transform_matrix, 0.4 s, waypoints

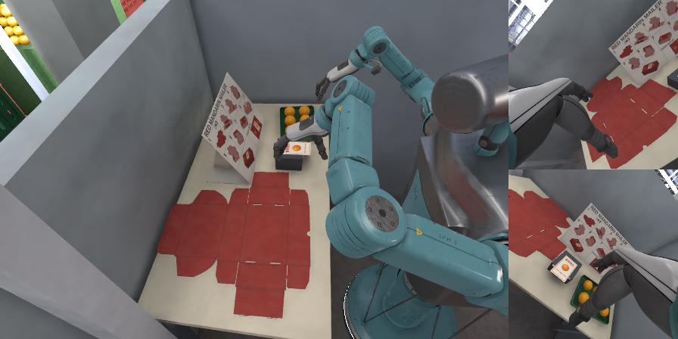R 346 -450 293, 0 0 -100, 100 0 0, 96, tips 15 -12 123, 21 106 124, 4 106 125. L 452 -65 377, -1 -1 -100, -100 1 1, 96, tips 15 12 123, 21 -106 124, 4 -106 125. Base. Camera 437 501 952, 17 -65 -74, -98 -15 -10
right matrix: 0.000 1.000 0.000 0.346 1.000 0.000 0.000 -0.450 0.000 0.000 -1.000 0.293; gripper: 0.096; thumb: 0.015 -0.012 0.123; index: 0.021 0.106 0.124; middle: 0.004 0.106 0.125
left matrix: -0.014 -1.000 -0.015 0.452 -1.000 0.014 -0.014 -0.065 0.014 0.015 -1.000 0.377; gripper: 0.096; thumb: 0.015 0.012 0.123; index: 0.021 -0.106 0.124; middle: 0.004 -0.106 0.125
base: 0.000 0.000 0.000

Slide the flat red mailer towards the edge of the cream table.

right matrix: 0.000 1.000 0.000 0.346 1.000 0.000 0.000 -0.449 0.000 0.000 -1.000 0.293
left matrix: -0.125 -0.978 -0.169 0.498 -0.950 0.167 -0.265 -0.039 0.287 0.127 -0.949 0.320
